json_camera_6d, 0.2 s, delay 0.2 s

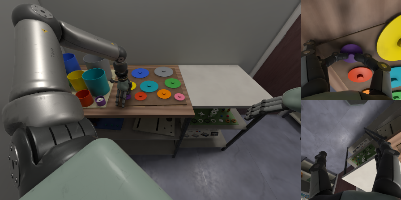R 415 81 381, 0 71 71, -76 -46 46, 126, tips 0 -75 145, 23 74 147, 0 74 147, -23 74 147. L -162 -23 792, 0 70 72, 35 -67 66, 12, tips 0 17 128, 23 -89 140, 0 -13 130, -23 -89 140. Base. Head 40 45. Camera 563, 0 -70 -71
{"right": {"position": [0.415, 0.081, 0.381], "rotation": [-0.645, 0.543, -0.538, -0.765, -0.456, 0.455], "gripper": 0.126, "thumb": [0.000, -0.075, 0.145], "index": [0.023, 0.074, 0.147], "middle": [0.000, 0.074, 0.147], "ring": [-0.023, 0.074, 0.147]}, "left": {"position": [-0.162, -0.023, 0.792], "rotation": [-0.938, -0.246, 0.243, 0.346, -0.671, 0.655], "gripper": 0.012, "thumb": [0.000, 0.017, 0.128], "index": [0.023, -0.089, 0.140], "middle": [0.000, -0.013, 0.130], "ring": [-0.023, -0.089, 0.140]}, "base": [0.000, 0.000, 0.000], "head": [0.699, 0.787]}

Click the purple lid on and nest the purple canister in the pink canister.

{"right": {"position": [0.415, 0.081, 0.381], "rotation": [-0.645, 0.543, -0.539, -0.765, -0.457, 0.455], "gripper": 0.126, "thumb": [0.000, -0.075, 0.145], "index": [0.023, 0.074, 0.147], "middle": [0.000, 0.074, 0.147], "ring": [-0.023, 0.074, 0.147]}, "left": {"position": [-0.163, -0.025, 0.789], "rotation": [-0.938, -0.246, 0.244, 0.346, -0.672, 0.655], "gripper": 0.000, "thumb": [0.000, 0.003, 0.121], "index": [0.023, -0.079, 0.145], "middle": [0.000, 0.009, 0.116], "ring": [-0.023, -0.083, 0.143]}, "base": [0.000, 0.000, 0.000], "head": [0.697, 0.787]}
